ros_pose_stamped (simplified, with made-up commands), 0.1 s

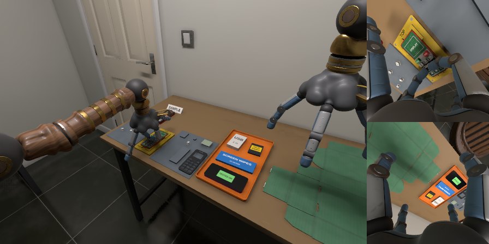R 624 -267 1045, 0 0 -100, 0 100 0, 195, tips 0 -110 179, 109 0 179, 0 109 179, -109 0 179. L 535 324 836, 19 17 -97, 6 -99 -16, 7, tips 0 13 163, 141 0 162, 0 -13 163, -142 0 161. Base. Camera 105 -255 1358, 64 55 -53, 63 -78 -5
right_pose: {position: {x: 0.6236, y: -0.2672, z: 1.0446}, orientation: {x: 0.000, y: -1.000, z: -0.001, w: 0.001}}
right_gripper: {position: 0.1954}
right_thumb: {thumb_x: 0.0000, thumb_y: -0.1096, thumb_z: 0.1789}
right_index: {index_x: 0.1094, index_y: 0.0000, index_z: 0.1790}
right_middle: {middle_x: 0.0000, middle_y: 0.1094, middle_z: 0.1790}
right_ring: {ring_x: -0.1094, ring_y: 0.0000, ring_z: 0.1790}
left_pose: {position: {x: 0.5350, y: 0.3237, z: 0.8365}, orientation: {x: -0.991, y: -0.024, z: -0.100, w: 0.083}}
left_gripper: {position: 0.0067}
left_thumb: {thumb_x: 0.0000, thumb_y: 0.0133, thumb_z: 0.1629}
left_index: {index_x: 0.1410, index_y: 0.0000, index_z: 0.1621}
left_middle: {middle_x: 0.0002, middle_y: -0.0129, middle_z: 0.1628}
left_ring: {ring_x: -0.1424, ring_y: 0.0000, ring_z: 0.1608}
base: {forward: 0.0000, left: 0.0000, turn_left: 0.000}

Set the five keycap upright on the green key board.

right_pose: {position: {x: 0.6235, y: -0.2671, z: 1.0447}, orientation: {x: 0.000, y: -1.000, z: 0.000, w: 0.001}}
left_pose: {position: {x: 0.5349, y: 0.3222, z: 0.8345}, orientation: {x: -0.991, y: -0.027, z: -0.103, w: 0.082}}
left_gripper: {position: 0.0051}
left_thumb: {thumb_x: 0.0000, thumb_y: 0.0131, thumb_z: 0.1618}
left_index: {index_x: 0.1436, index_y: 0.0000, index_z: 0.1596}
left_middle: {middle_x: 0.0002, middle_y: -0.0124, middle_z: 0.1622}
left_ring: {ring_x: -0.1424, ring_y: 0.0000, ring_z: 0.1609}
base: {forward: 0.0000, left: -0.0001, turn_left: -0.001}
